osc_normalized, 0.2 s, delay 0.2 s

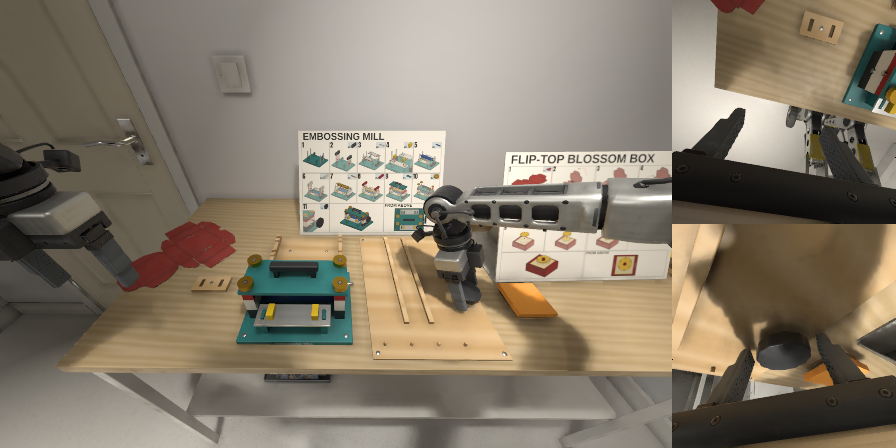R 426 -285 22, -31 -37 -88, 77 -64 0, 73. L 328 335 191, 0 0 -100, 1 -100 0, 87. Base. Head 0 37. Camera 127 0 435, 80 0 -61, 0 -100 0

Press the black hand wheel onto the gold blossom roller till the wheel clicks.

[0.000, 0.000, 0.000, 0.000, 0.000, 0.000, 0.20, 0.000, 0.000, 0.000, 0.000, 0.000, 0.000, -0.58, 0.000, 0.000, 0.000, 0.000, 0.000]
